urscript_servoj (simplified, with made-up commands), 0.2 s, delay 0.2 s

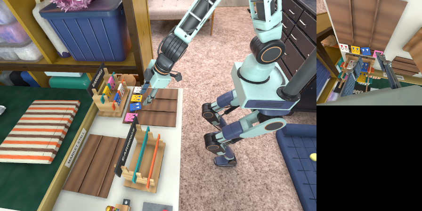R joints -2 23 31 111 -50 36 43, 552 194 126, 47 -5 -88, -35 91 -24, 52. Torso joints 272. Base. Camera 406 665 642, 12 -63 -77, -99 -10 -7
servoj([-0.0392, 0.3935, 0.5417, 1.9300, -0.8794, 0.6329, 0.7569])
rq_move(158)
set_torso([0.272])
set_base([0.000, 0.000, 0.0000])

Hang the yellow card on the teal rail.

servoj([0.1181, 0.5972, 0.5852, 1.6414, -0.6104, 0.8258, 0.5188])
